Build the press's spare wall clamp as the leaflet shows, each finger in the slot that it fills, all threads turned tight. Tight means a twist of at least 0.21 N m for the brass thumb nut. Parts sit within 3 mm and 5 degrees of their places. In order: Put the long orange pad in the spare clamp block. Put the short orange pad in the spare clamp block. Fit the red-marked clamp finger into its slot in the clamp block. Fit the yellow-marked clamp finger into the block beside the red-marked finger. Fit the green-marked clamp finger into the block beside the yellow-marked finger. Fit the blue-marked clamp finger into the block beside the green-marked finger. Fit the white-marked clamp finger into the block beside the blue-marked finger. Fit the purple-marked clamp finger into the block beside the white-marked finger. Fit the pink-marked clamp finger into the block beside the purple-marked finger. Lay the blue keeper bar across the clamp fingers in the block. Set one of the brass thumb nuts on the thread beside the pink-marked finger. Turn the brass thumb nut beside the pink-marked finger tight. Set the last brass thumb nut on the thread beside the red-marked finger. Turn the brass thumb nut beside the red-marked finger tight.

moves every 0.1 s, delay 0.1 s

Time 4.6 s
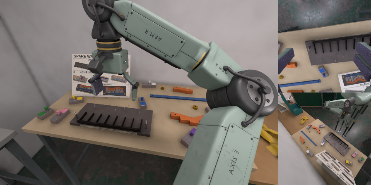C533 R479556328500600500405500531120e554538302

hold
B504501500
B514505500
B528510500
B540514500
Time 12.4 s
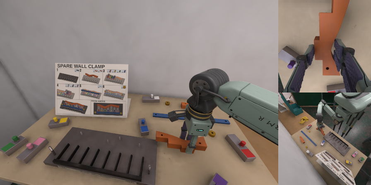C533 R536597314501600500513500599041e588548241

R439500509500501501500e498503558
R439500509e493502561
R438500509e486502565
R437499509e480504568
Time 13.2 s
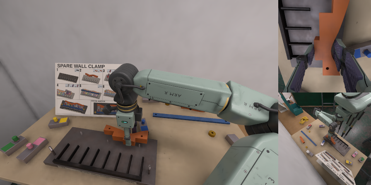C533 R480597321501600499515501599041e568548296

R439499509501501501500e452501548
R440500508e450497539
R452499507e458505532
R465500505e469510524
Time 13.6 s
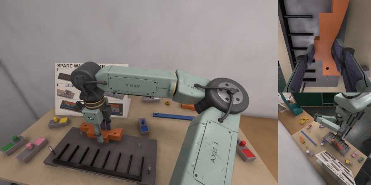C533 R457597324501600500516500599041e547548314

R480504503e483507513
R492506502
R498504501
hold
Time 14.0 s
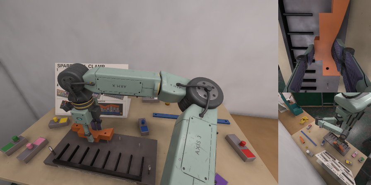C533 R453599325500600500516500599041e542550317

hold
hold
R501500500500501501500
R501501500
R501503501
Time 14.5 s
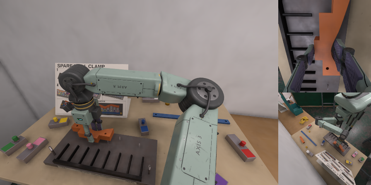C533 R453600325500600500517500599041e543551317

R501503501
R501503501499501500500
R501503500
R500504500
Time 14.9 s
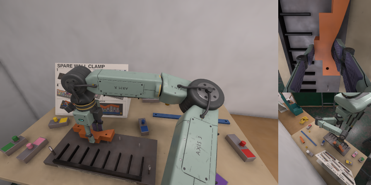C533 R454602325500600499518501598041e543552317

R500504500
R500504500
R500504500
R500504500
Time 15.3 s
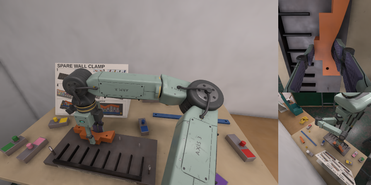C533 R454604325500600499518501598041e543553318

R500504500
R500505500
R500505500
R500504500
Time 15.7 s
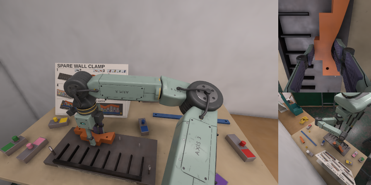C533 R454606325500600499517501598041e543554318

R500504500
R500504500
R500504500
R500503500
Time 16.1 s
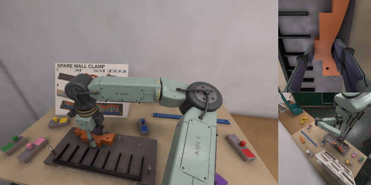C533 R454608325500600499517501598041e544554318

R500502500
hold
hold
R500499500500500500500
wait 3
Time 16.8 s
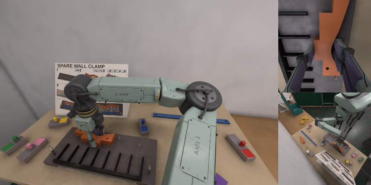C533 R454608325500600500517500598041e543554318

R500500500500500500511
hold
hold
hold
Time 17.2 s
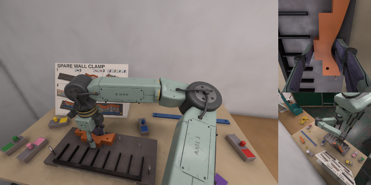C533 R454608325500600500517500598052e543554318

R500499500
R500494500
R501487500499501501500
R503477501499502501500
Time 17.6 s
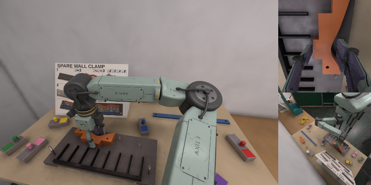C533 R454604325499600499518501598052e544553318

R510474505500507500500
R520482511500516499500
R532493518500524499500
R540498523500530500500
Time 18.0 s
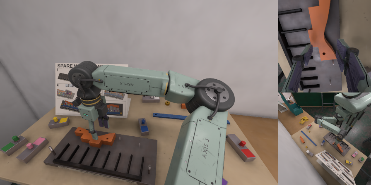C533 R462598330500600499539501592052e550549312

R545500526500534500500
R548500527500537499500
R548500527500537499500
R548500527500536499500e523503480
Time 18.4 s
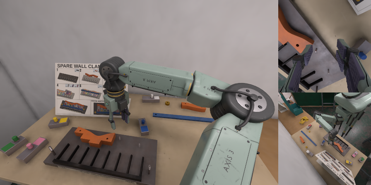C533 R482598341499600499581501559052e562547301

R549500527500537499500e521513486
R548501527500537500500e518510486
R546500527501536499500e513500484
R547499526501536499500
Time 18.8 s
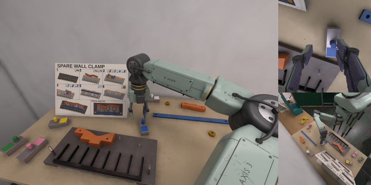C533 R503598353499600499600501508052e570550295

R549500527500537499500
R547500527500536499500
R547500527501536499500
R548500528501537499500
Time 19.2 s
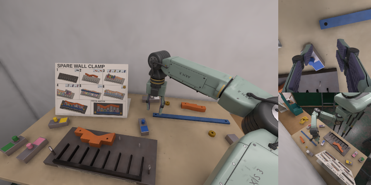C533 R524597365499600499589500454052e573548290

R548500527500536499500
R547500527500536499500
R547500527501536499500
R546500527501536499500
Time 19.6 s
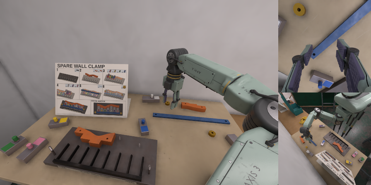C533 R544597377500600499552499414052e571548292

R547500528501537500500
R546501527501536500500
R542505525501533499500
R533512520501526499500
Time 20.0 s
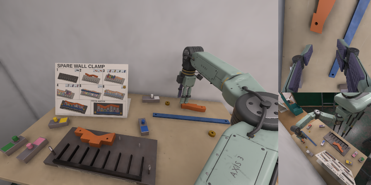C533 R564598388499600499501500400052e567551299

R523517514501518499500
R511516508500509499500
R503511504
R499505501501500499500
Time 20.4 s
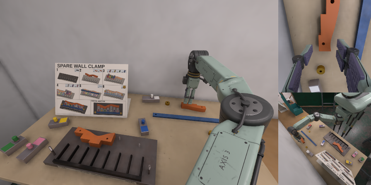C533 R571604392500600500483500401052e565555303

R499502500
hold
hold
R500503500
R500507499499500500500
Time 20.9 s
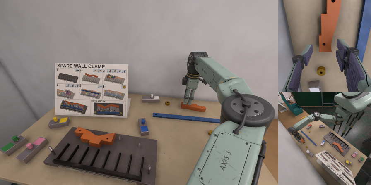C533 R571605392500600500483500401052e566555302

R500514498
R499520499
R500518499
R500510500
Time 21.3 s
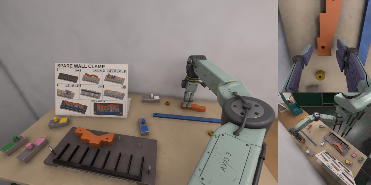C533 R570611392500600499483500401052e567558302

R500505500500499501500
R500503500500499501460
R500501500500500500460
R500500500500500500460
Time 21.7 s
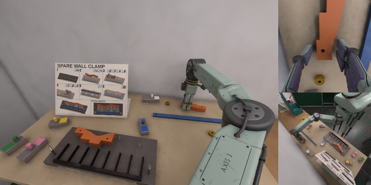C533 R571613392499600499484499401047e568558302

R500500500500500500460
R500500500500500500460
hold
hold
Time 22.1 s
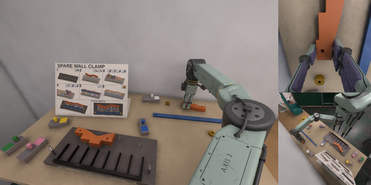C533 R571613392500600499484499401033e568558302

hold
hold
R500496500
R499489499500499500500
R496475496500495500500
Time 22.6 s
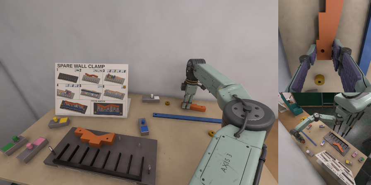C533 R570611392499600499484499401032e567557302

R492463492500490500500
R485458485500481500500
R478463479500473500500
R474475475500468500500
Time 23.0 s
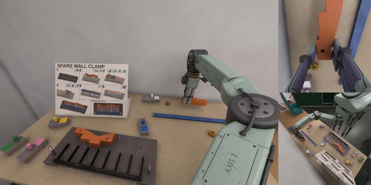C533 R566597387499600500505500400032e568549297

R472487472499465500500
R472496472499464500500
R472499473500464500500
R472500473500464501500
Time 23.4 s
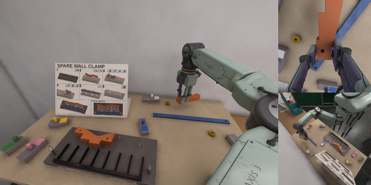C533 R552592374501600500560500420032e574546287

R472500472499464501500
R471501472499464500500
R471500472499464500500
R472500473499465501500e508509493
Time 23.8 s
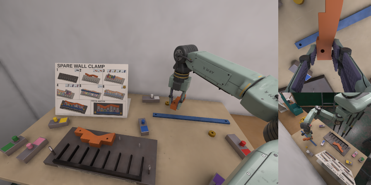C533 R541592363500600500590500456032e578546281

R472500473500464501500e508511495
R472500473500464500500
R472500473500465500500
R471500473499465500500
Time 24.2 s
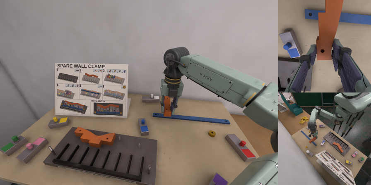C533 R528592350500600501599499515032e581550279

R471500473499464501500
R472500473499465501500
R471500473500464501500
R471500473500464500500
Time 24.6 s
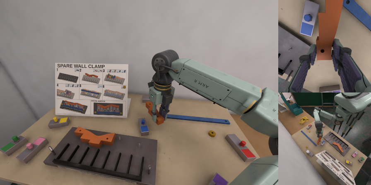C533 R517593339500600500581500558032e581554280

R472500473500465500500e498502506
R472500473499465500500e496494504
R473501474499467500500e496498507
R478509480500474501500e498508510
